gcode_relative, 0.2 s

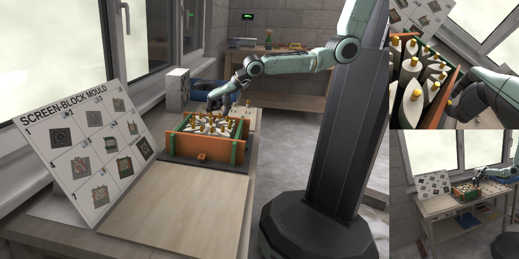R 473 -329 71, 2 -2 -100, 58 -81 2, 11, tips 19 35 149, 21 77 150, 8 54 77, -13 51 69. Base. Camera 1216 416 466, -59 -71 -40, -77 63 2

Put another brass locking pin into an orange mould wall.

G91 G1 X-1.6 Y-1.5 Z39.3 A-0.2 B0.1 C0.0 S13.0
M100 (thumb) -0.1 1.5 0.0
M100 (middle) 0.0 -1.1 4.4
M100 (ring) 0.0 -0.3 3.9
